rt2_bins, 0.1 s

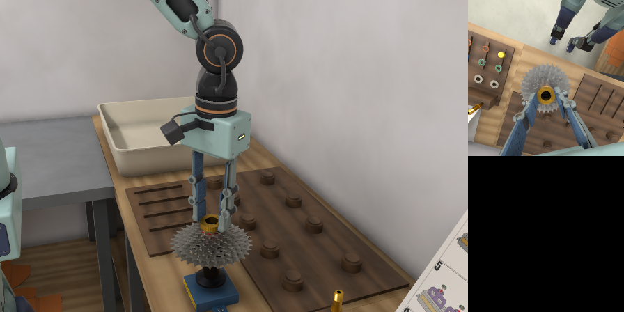R 400 -132 174, -1 3 -100, -57 82 3, 39. Base. Camera 171 -753 574, 36 84 -41, 93 -38 3

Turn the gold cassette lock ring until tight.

0 128 128 128 128 128 103 198 128 128 128
